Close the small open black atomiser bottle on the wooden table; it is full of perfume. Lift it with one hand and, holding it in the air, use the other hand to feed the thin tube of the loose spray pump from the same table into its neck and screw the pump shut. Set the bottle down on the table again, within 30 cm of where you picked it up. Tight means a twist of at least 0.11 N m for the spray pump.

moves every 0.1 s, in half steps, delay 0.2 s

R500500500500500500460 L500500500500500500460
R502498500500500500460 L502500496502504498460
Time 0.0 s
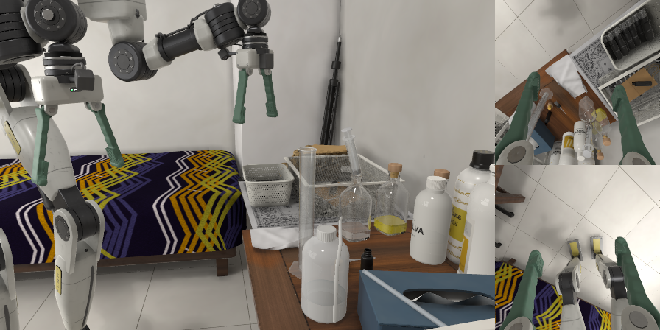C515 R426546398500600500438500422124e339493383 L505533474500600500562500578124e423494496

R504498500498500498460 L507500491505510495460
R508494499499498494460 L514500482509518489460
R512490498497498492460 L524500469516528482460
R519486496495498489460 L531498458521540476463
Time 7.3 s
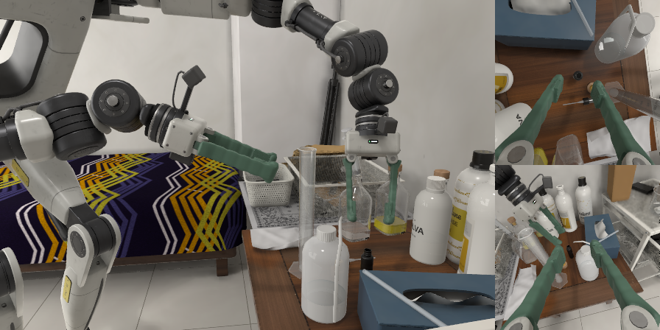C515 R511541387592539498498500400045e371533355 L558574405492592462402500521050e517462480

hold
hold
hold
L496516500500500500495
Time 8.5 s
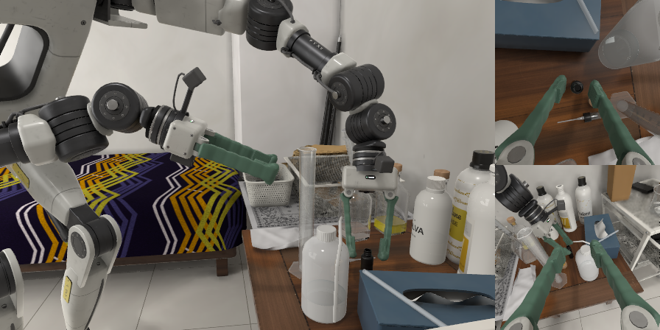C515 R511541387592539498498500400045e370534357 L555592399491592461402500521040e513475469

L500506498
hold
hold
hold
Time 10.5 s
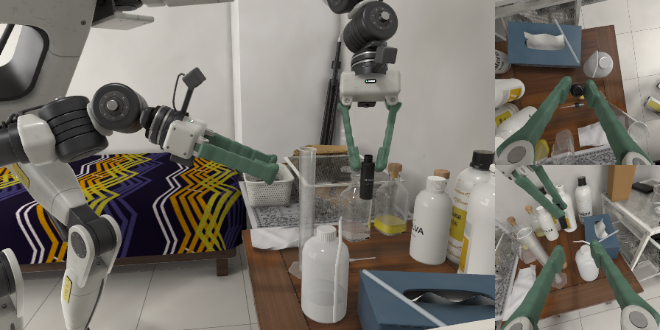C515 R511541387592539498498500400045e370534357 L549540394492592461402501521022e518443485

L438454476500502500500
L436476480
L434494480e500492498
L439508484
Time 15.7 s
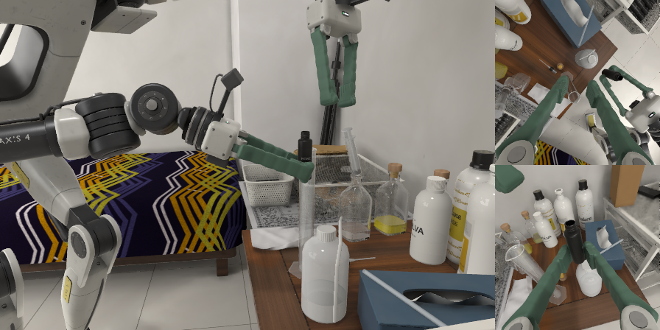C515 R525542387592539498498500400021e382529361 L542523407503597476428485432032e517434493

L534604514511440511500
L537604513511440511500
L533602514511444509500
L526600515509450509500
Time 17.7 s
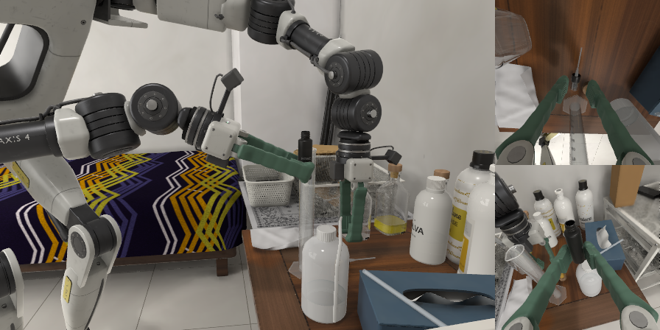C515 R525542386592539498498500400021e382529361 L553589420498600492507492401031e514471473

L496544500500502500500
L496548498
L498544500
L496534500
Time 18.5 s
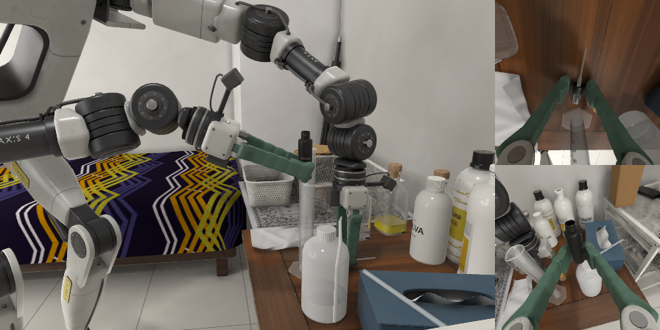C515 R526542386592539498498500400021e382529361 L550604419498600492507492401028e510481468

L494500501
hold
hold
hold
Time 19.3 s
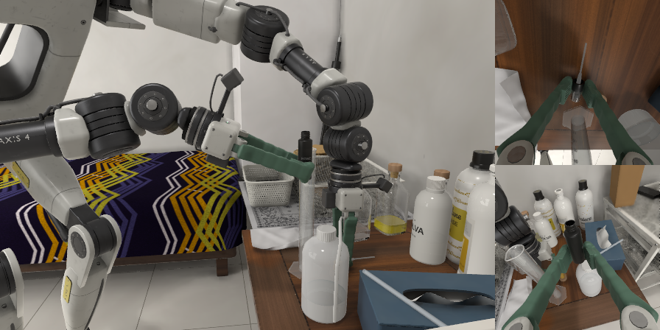C515 R525542386592539498498500400021e382529361 L549604420498600492507492401019e510481469

L508460501
L512442501500498502500
L511424493493490507500
L508414485486484514500
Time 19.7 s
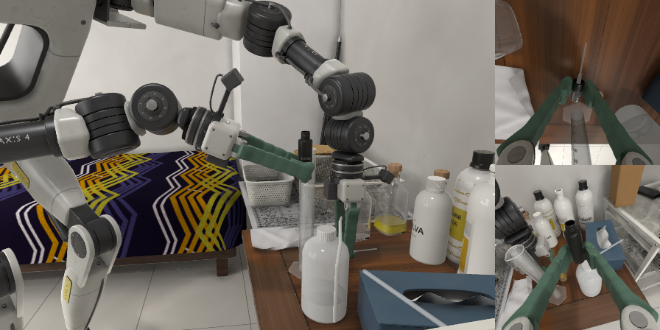C515 R526542386592539498498500400021e382529361 L551595420498600492507492401019e513476472

L503404472475474521500
L499398460469466526500
L498396455464460530500
L498396451462458532500e506484565
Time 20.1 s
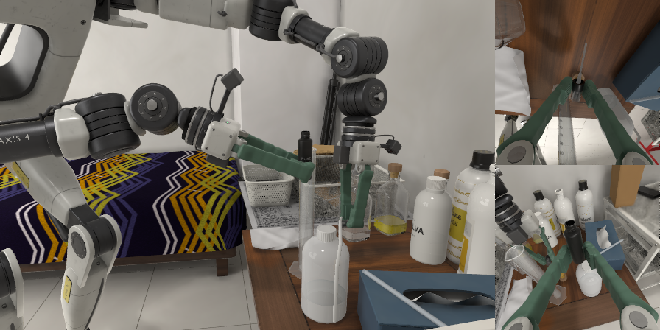C515 R525542386592539498498500400021e382529361 L552572412487595470532476408019e516468483

L498394451460458533500
L498392449460458533500
L498392451460458531500
L498394453462460532500
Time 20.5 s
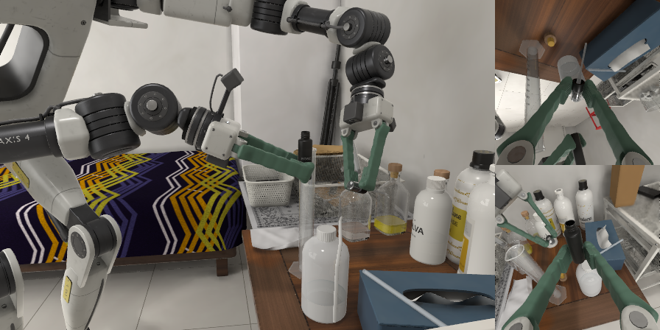C515 R525542386592539498498500400021e382529361 L552551403481580443562465430019e516466498

L495396457462466534500
L487404460465476538500
L470416466469494540500
L455428472470512543500
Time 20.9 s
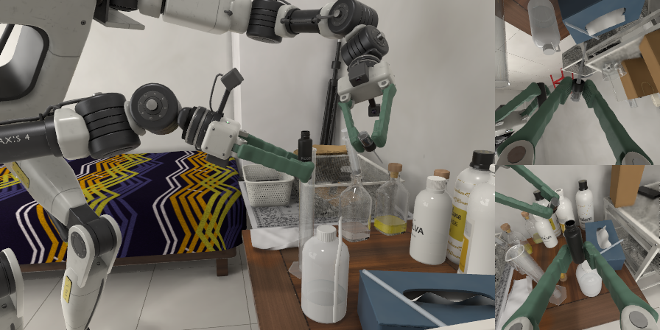C515 R525542386592539498498500400021e382529361 L551528394481557420585468458019e513470510

L444436479474526543500e510496451
L437444484476536543500
R500500500 L439446486477538539500
L445450487479534536500
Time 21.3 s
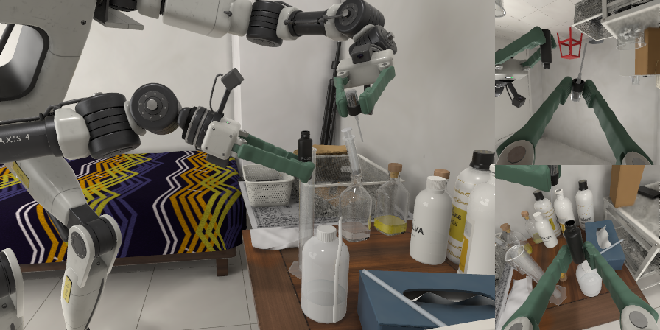C515 R526542387592539498498500400021e382529361 L539514389454530417585487448019e515470501

L451456490482532534500
L453464492482532532500
R500500500 L459478493485528526500
L470496496490518519500
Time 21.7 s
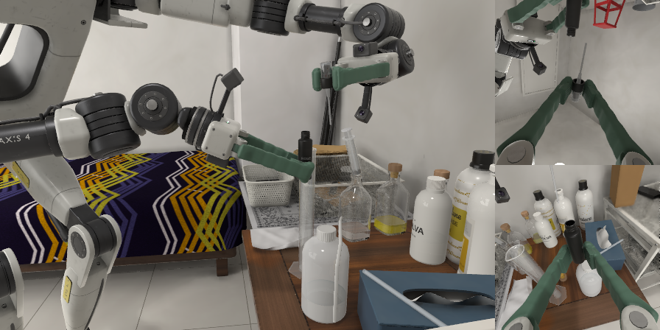C515 R525542387592539498498500400021e382529361 L528504387430503428572498430019e516467481

L484510500495510511500
L494514501
L498512500
L500506500
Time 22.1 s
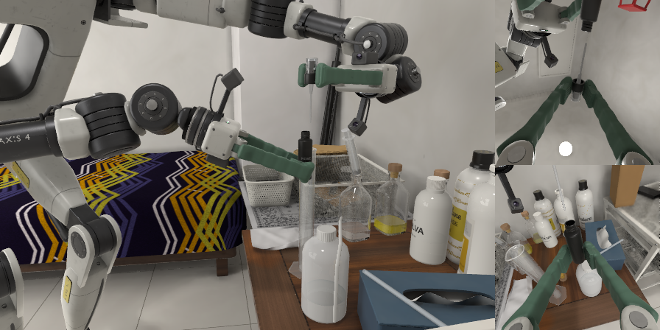C515 R526542387592539498498500400021e382529361 L524505386424493435565501424019e515469473

L500502500
hold
hold
L496502500
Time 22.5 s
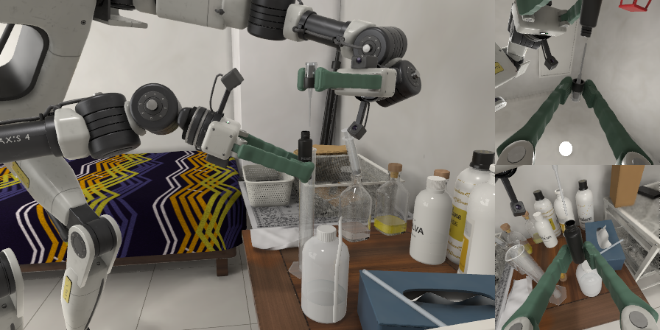C515 R526542387592539498498500400021e382529361 L524506386424493435565501424019e515470473

L494502499
L492508499498500500500
L492514497
L496522498
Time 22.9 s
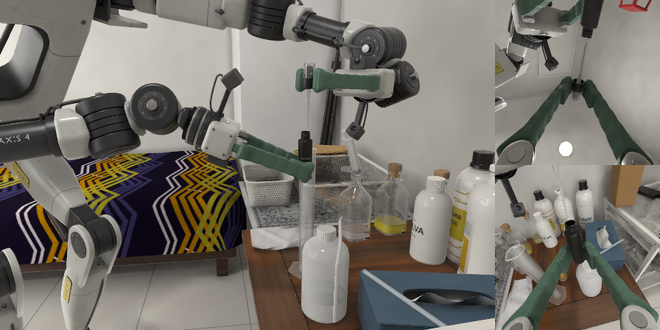C515 R525542387592539498498500400021e382529361 L523506386424493435565500424019e515471474

L500528500
L500536500
L498542500
L500542500
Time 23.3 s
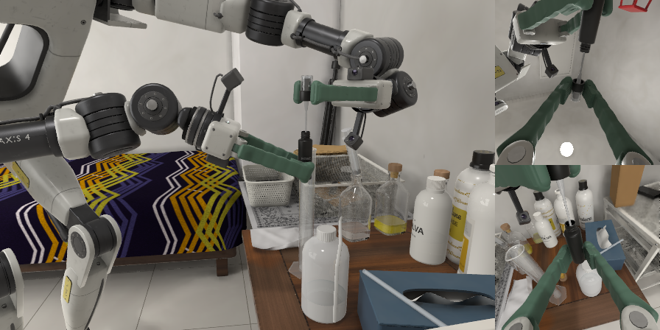C515 R526542387592539498498500400021e382529361 L523513386424492435565500424019e513474471

L500536500
L500526500
L500516500
hold
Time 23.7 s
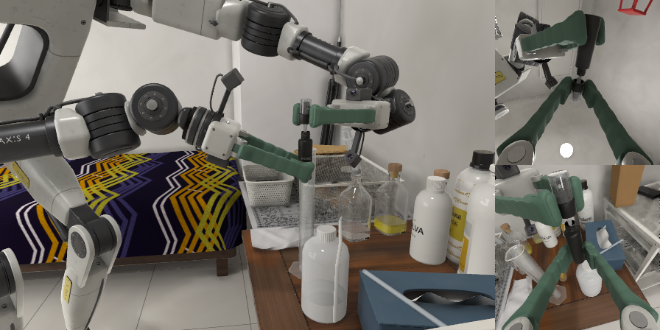C515 R526542387592539498498500400021e382529361 L523520386424492435565500424019e511479467

hold
hold
L500502500
L502506500
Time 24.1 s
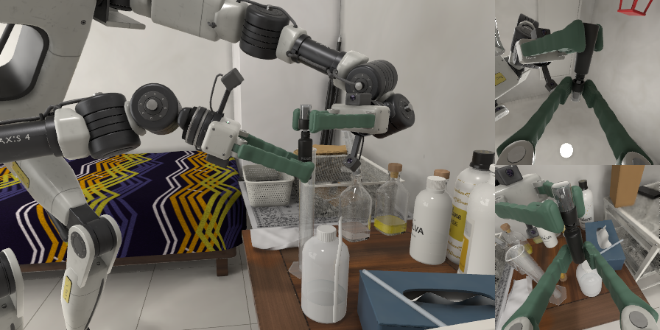C515 R526542387592539498498500400021e382529361 L522521386424492435565500424019e510480467

L502508500e496508498
L502508498e498508502
L500508498e498508502
L500508500
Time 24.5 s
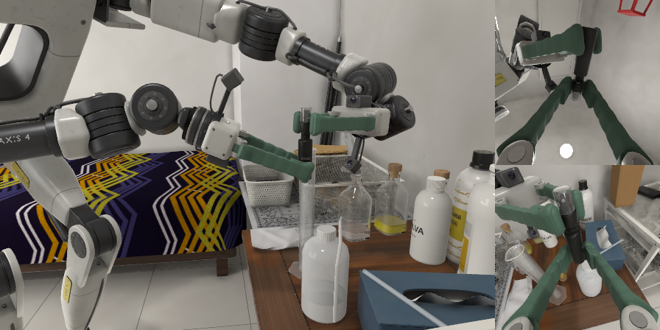C515 R525542387592539498498500400021e382529361 L523523386424492435565500424019e510481466

L500508500
L500510500
hold
L500504500
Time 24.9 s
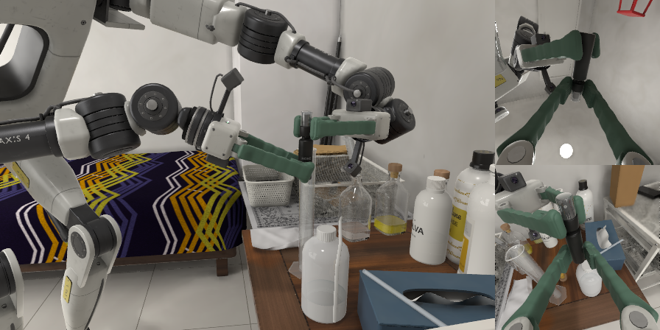C515 R525542386592539498498500400021e382529361 L523525386424492435565500424019e509483465

hold
hold
L500500500500500500500
hold
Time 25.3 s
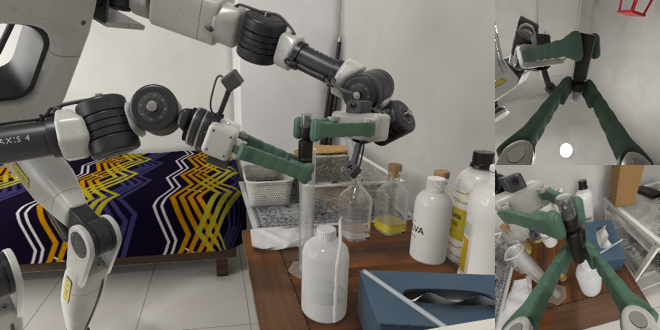C515 R525542386592539498498500400021e382529361 L523525386424492435565500424019e509483465

hold
hold
L500502500500500500515
hold
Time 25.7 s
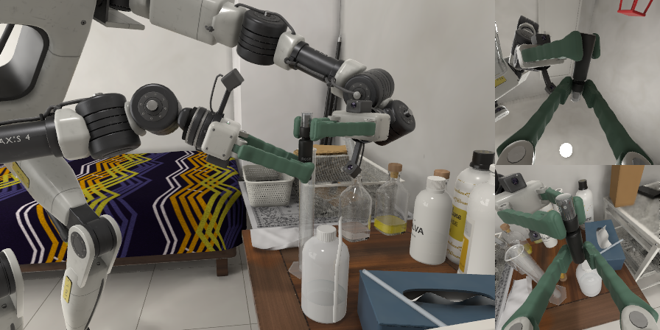C515 R526542386592539498498500400021e382529361 L523524386424492435565500424019e509483465

hold
hold
hold
hold
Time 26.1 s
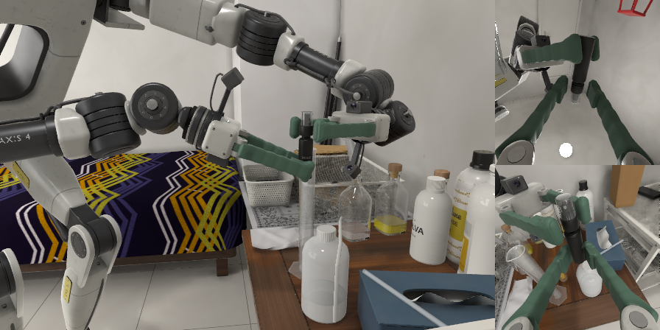C515 R526542387592539498498500400021e382529361 L523525386424492435565500424034e508484465

L500500500502500496500
L498502498510500485500
L498504498519500474500
L498504498531500464500e535414543
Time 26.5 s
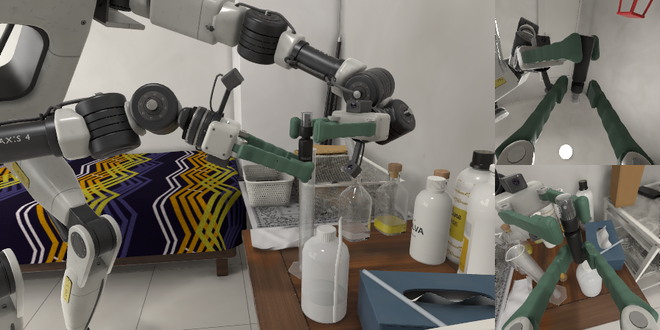C515 R526542387592539498498500400021e382529361 L523525385424501435565500424034e510480467

L498504500538500456500
L500504502542500451500
L500506502542500451500
L500504500540502451500
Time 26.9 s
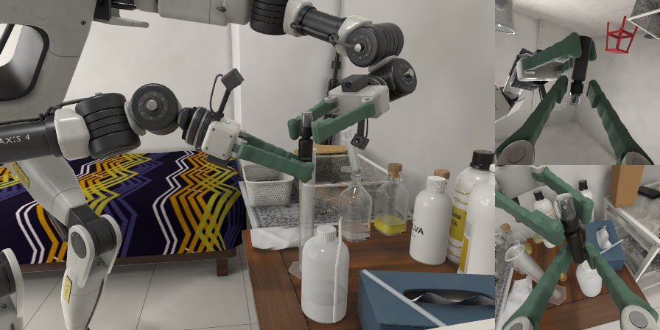C515 R526542387592539498498500400021e382529361 L522526385431542441565500424034e517461477

L502504500542502451500
L502502500542500451500
L502502502540500451500
L504502502540500451500
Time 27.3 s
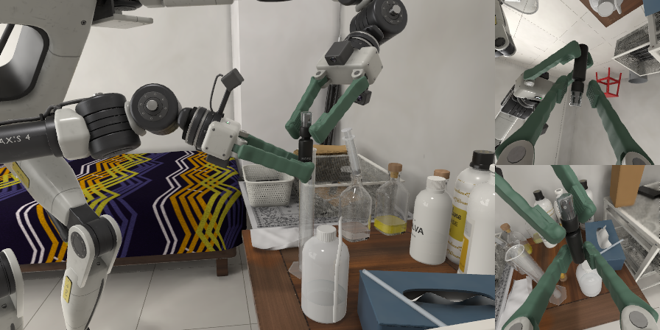C515 R526542387592539498498500400021e382529361 L522527385450576458565501424034e518445478

L504502500542500451500e479430429
L502500500542502451500
L502496500538502456500
L504496500529500465500
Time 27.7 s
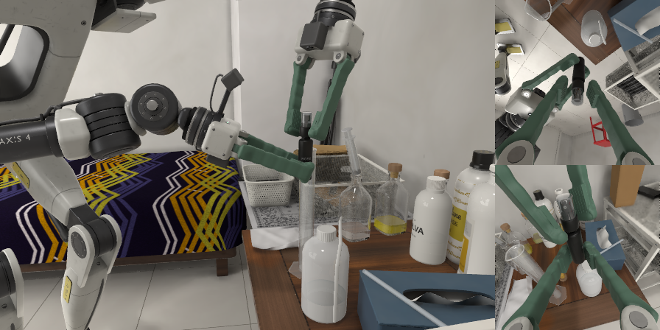C515 R526542387592539498498500400021e382529361 L523527386482597485565500424034e514431465

L502500502519484478496
L500502502509450491500
L500502500502422498500
L500502500500410500500e504516499
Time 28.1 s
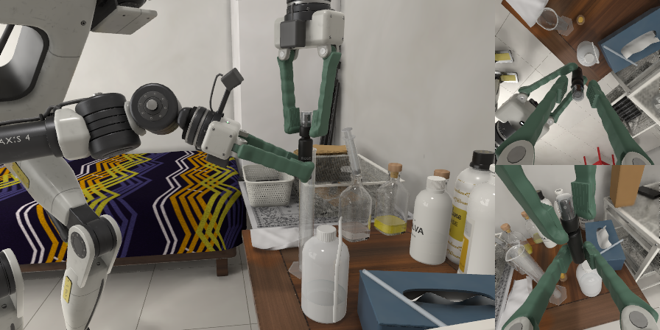C515 R525542387592539498498500400021e382529361 L523527386500600500577500436030e510427454

L500500500500408500500
L498500500500408500500
L500500500500410502500e502512502
L502500498500412502500e498498500
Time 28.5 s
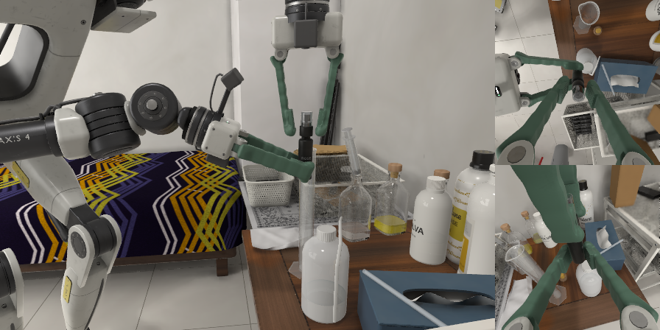C515 R525542387592539498498500400021e382529361 L523527386500600500600500508030e511431454

L500500500500422500500
L498500500500456500500
L500500500500486500500
hold
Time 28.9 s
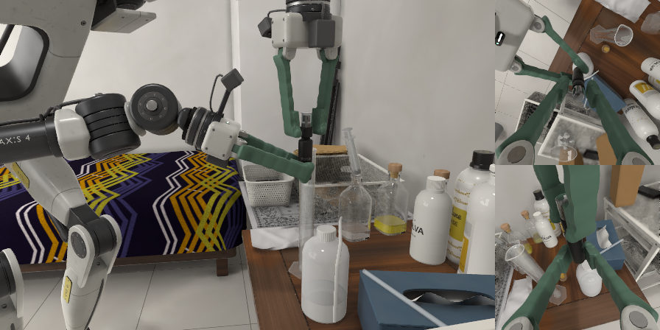C515 R526542387592539498498500400021e382529361 L523527386500600500586500551030e511432454

hold
Le496486500
L502500502500500500483
hold
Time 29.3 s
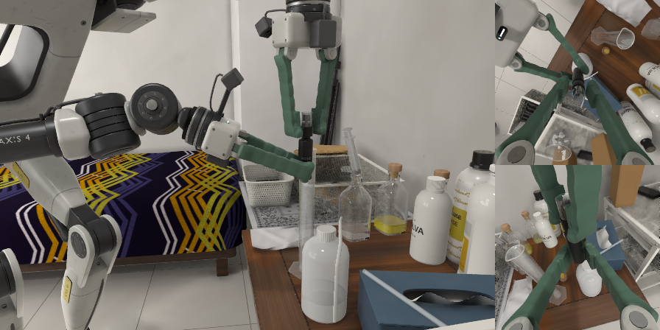C515 R526542387592539498498500400021e382529361 L523527386500600500586500551030e511431454

hold
hold
hold
hold
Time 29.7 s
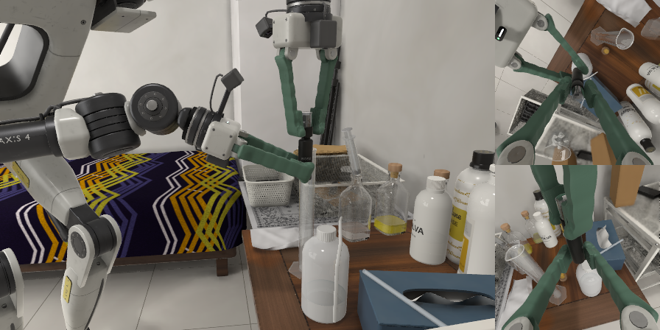C515 R526542387592539498498500400021e382529361 L523527387500600500586500551019e511430454

L500500500500508500500e498490498
L500500500500544500492e494478497
L500500498500580500500
L500498500500598500500
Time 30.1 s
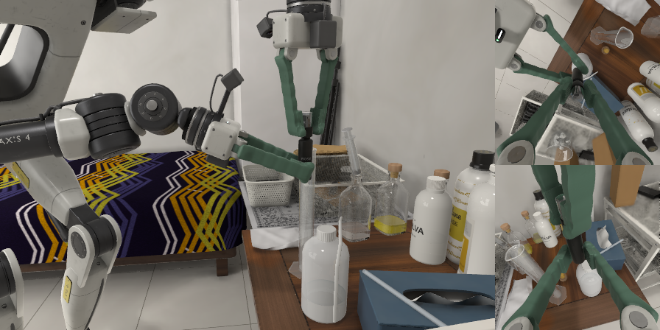C515 R526542387592539498498500400021e382529361 L524527387500600500595500530018e510428454

L500500500500600500500e493476495
L500500500500600500500
L500500500500602498500
L500500500500602498500e491474495
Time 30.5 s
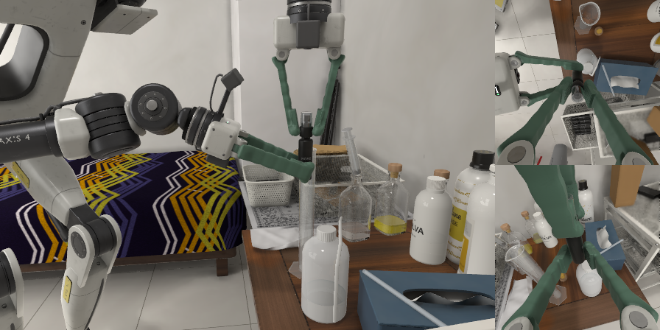C515 R526542387592539498498500400021e382529361 L524527387499600500594501465018e509423453

L500500500500600498500
L500500498500602498500
L500498498500604500500e487474490
L500500500500606500500
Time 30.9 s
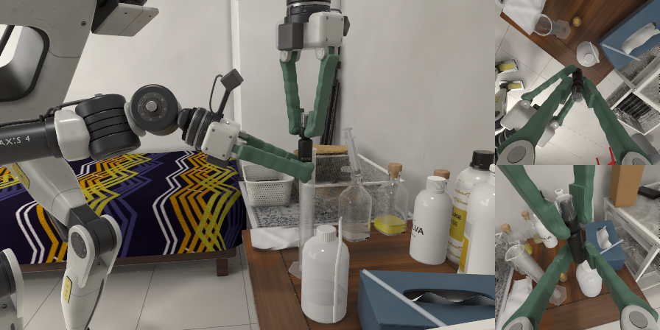C515 R526542386592539498498500400021e382530361 L523527386500600500543500410018e507419452

L500500500500606498500
L500502500500606498500e485472492
L500500500500606500500
L500498500500606500500
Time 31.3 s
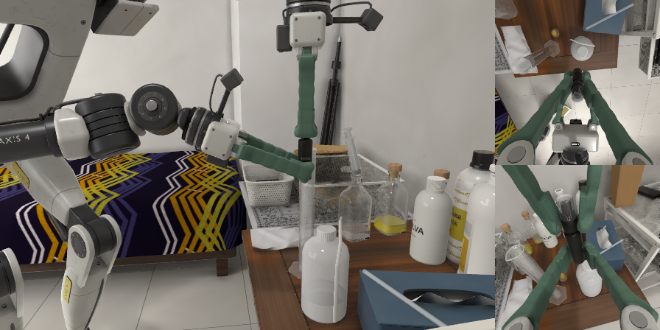C515 R526542387592539498498500400021e382529361 L524527387500600500464500407018e504413450

L500498500500606500500e481472490
L500500500500604498500
L500500500500600498500
L500500500500596500500
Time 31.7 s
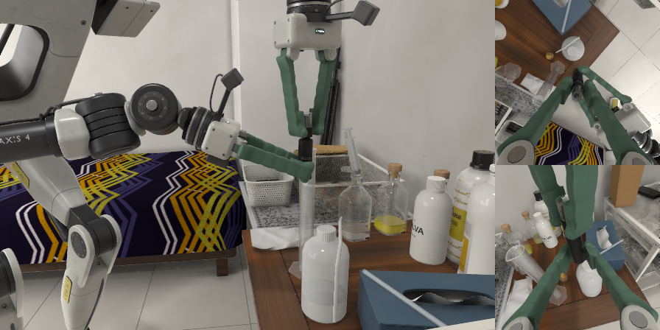C515 R526542387592539498498500400021e382529361 L523527387500600500408500460018e500408447

L500500500500596500500
R500500500498500500500 L500500500500596498500
L500500500500594498500
L502500500500592498500
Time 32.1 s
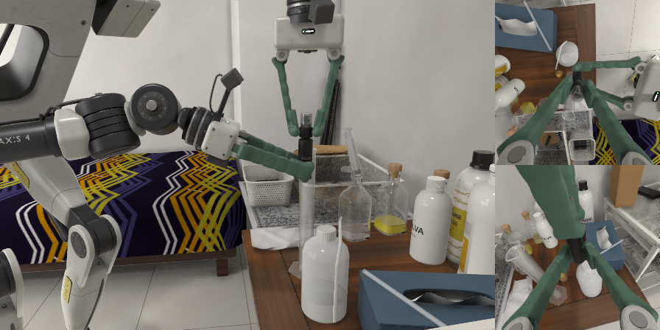C515 R526542387592538498498500400021e382529361 L523527387500600499405500532018e498406446

L502500500500592498500
L502500500500592498500
L500500498500592498500
L500500498500592498500
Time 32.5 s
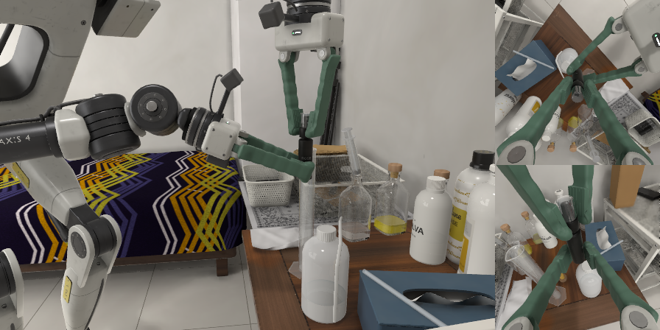C515 R526542387592538498498499400021e382529361 L523527387499600500448500586018e498406446

L500500500500578498511
L500500500500542500500
L500500500500512500500
L500500500
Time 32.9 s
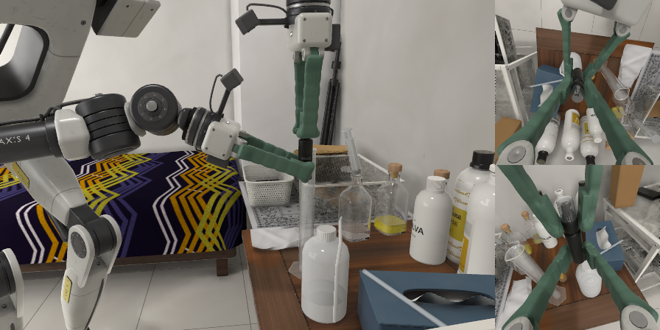C515 R526542387592539498498499400021e382529361 L523527386500600500500500600028e498406445

L500500500500484500500e516516514
L500500500500442500500e531536524
L500502502500410500500
L502500500500398500500
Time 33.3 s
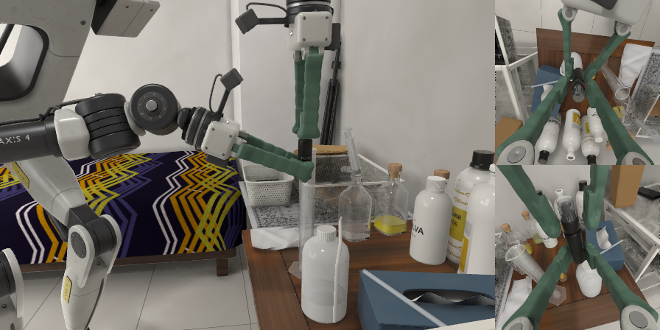C515 R526542387592539498498499400021e382529361 L523527387500600500471500596029e501410448

L500498498500396500500
L498500500500398500500
L500502500500398500500
L502502500500396500500
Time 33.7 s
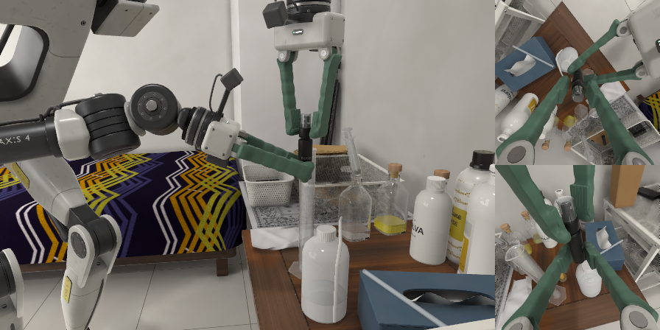C515 R525542387592539498498499400021e382529361 L523527386500600500417500556029e505416451

L500502500500396500500
L500500500500398500500
L500500500500398500500e508516503
L500500500500398500500
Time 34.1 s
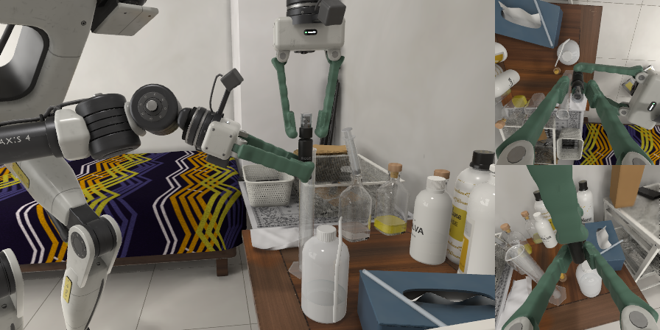C515 R526542387592539498498499400021e382529361 L524527386500600500404500472029e508422453

L498500500500398500500
L500502502500400500500
L502500500500400500500
L500500500500402500500
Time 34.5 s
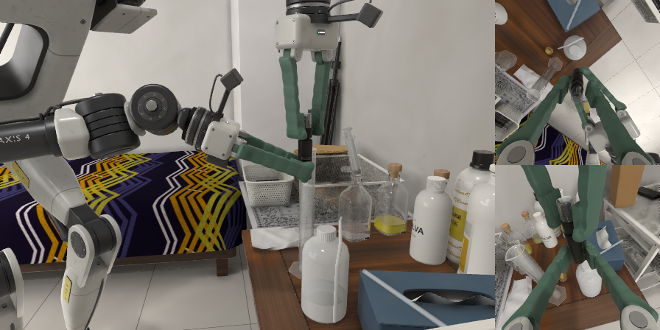C515 R526542387592539498498499400021e382529361 L524527387500600500443500418029e510426454

L498500500500402500500e504514502
L498500500500402500500
L500500500500402500500
L500500498500402500500
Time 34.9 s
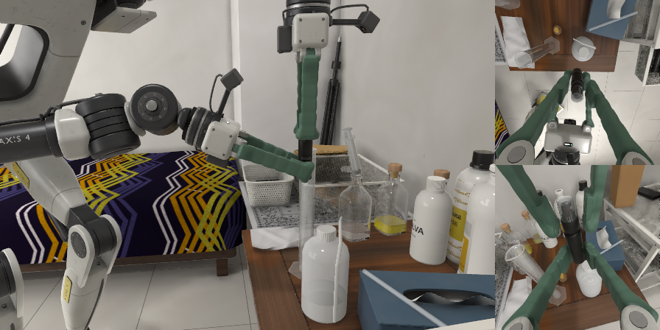C515 R526542387592539498498499400021e382529361 L523527386500600500523500403029e511431455

L500500500500402500500
L500500500500402500500
L500500500500402500500e500510498
L500500500500404500500
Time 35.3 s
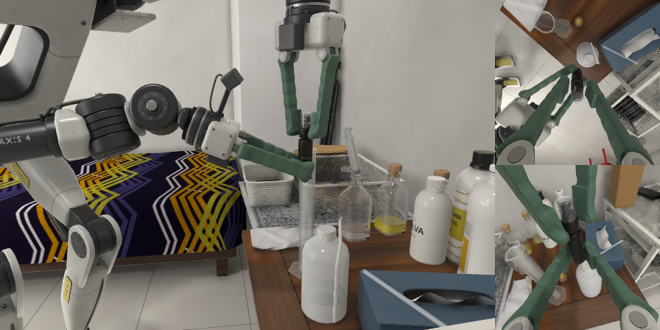C515 R526542387592539498498499400021e382529361 L523527387500600500578500437029e512435455

L500500500500406500500e500502500
L500502502500406500500e500498502
L500498500500406500500
L500498500500424500500e500502500
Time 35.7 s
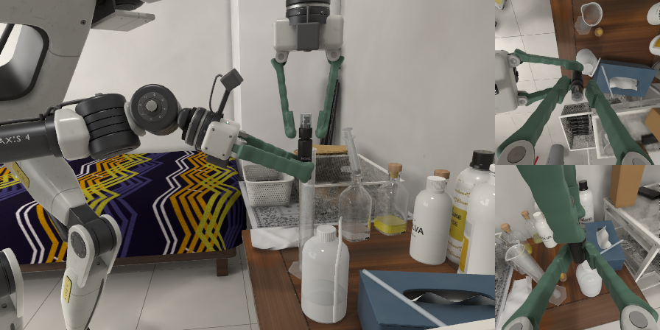C515 R526542387592539498498499400021e382529361 L524528387500600500600500504029e512436455

L500502500500462502500
L500500498
L500500500500498500500
L498500500500500500484
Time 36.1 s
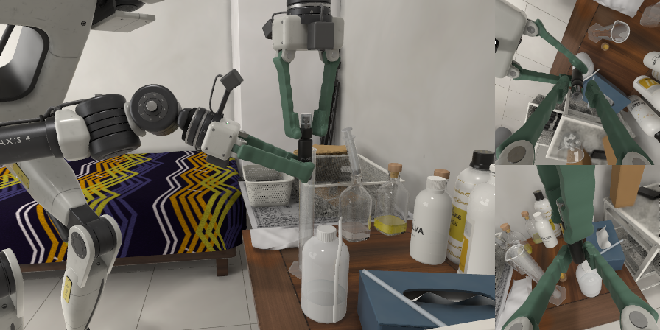C515 R526542387592539498498499400021e382529361 L524527386499600500592500538029e512436455

L500500500
hold
hold
hold
